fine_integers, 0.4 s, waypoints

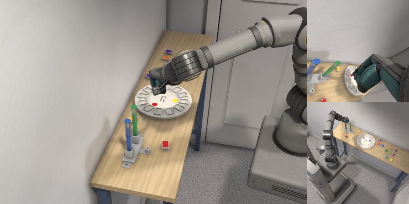R 488 162 227, 14 -12 -98, 77 -62 18, 0, tips 18 37 68, 15 41 105, 5 37 62. Base. Camera 165 925 837, 31 -72 -61, -92 -39 -1
48803,16210,22681,26824,12859,1096,0,1804,3656,6757,1484,4078,10486,512,3680,6214,0,0,0

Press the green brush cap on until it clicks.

done
